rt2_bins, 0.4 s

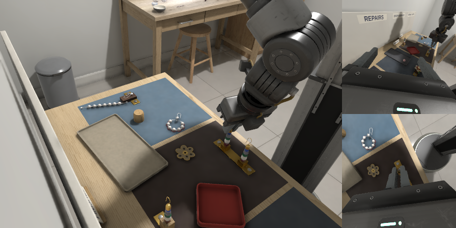R 383 -173 77, -20 -32 -93, -85 52 0, 9. L 605 259 214, 24 -94 -24, -97 -23 -7, 110. Base. Camera 842 -10 507, -61 -46 -65, -63 77 4

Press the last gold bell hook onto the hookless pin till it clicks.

0 128 127 131 128 128 128 255 128 128 128 128 128 128 0 128 128 128
